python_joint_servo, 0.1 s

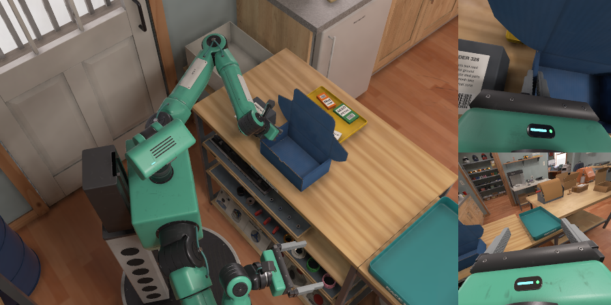R joints 27 65 37 144 -110 89 34, 416 -400 1205, 98 8 -18, 9 -100 1, 110. L joints 106 53 -102 138 -123 99 110, 506 258 940, 59 31 -74, 46 -89 0, 9. Torso joints 510. Base. Camera 171 -842 2404, 7 58 -81, 98 -19 -5
right.servo_j([0.477, 1.130, 0.644, 2.513, -1.912, 1.557, 0.595])
right.gripper.move(0.110)
left.servo_j([1.848, 0.921, -1.786, 2.404, -2.139, 1.723, 1.927])
left.gripper.move(0.009)
torso.move(0.510)
base.move(0.000, 0.000, 0.000)

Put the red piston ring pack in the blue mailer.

right.servo_j([0.478, 1.130, 0.646, 2.512, -1.910, 1.558, 0.595])
left.servo_j([1.846, 0.822, -1.788, 2.329, -2.135, 1.701, 1.939])
left.gripper.move(0.000)
